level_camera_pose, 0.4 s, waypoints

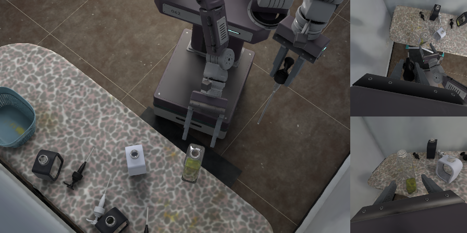R 104 1253 462, -23 51 -83, -96 0 27, 78. L 286 927 511, -14 95 -27, -76 7 65, 32. Camera 2107, 2 92 40, 100 -2 0
R526813366477551417404500527078 L572732378486595473424507565032

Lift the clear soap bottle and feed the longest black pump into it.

R521823348475551418404500529078 L571732378486595473424507565026
